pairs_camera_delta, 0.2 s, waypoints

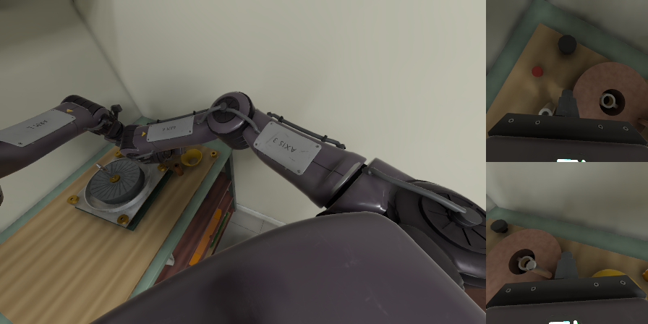R -279 -74 705, -1 -22 98, 100 -1 0, 0. L -450 -78 707, -1 22 97, 100 -1 1, 0. Base. Head -25 54. Camera 1437, 0 -58 -82

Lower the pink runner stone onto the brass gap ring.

R: position x=-10 y=+0 z=+0 rotation rx=+0.0 ry=-1.4 rz=-0.3 | L: position x=+16 y=+0 z=+0 rotation rx=+0.0 ry=+1.6 rz=+0.3 | base forward=+0 left=+0 turn_left=+0.0
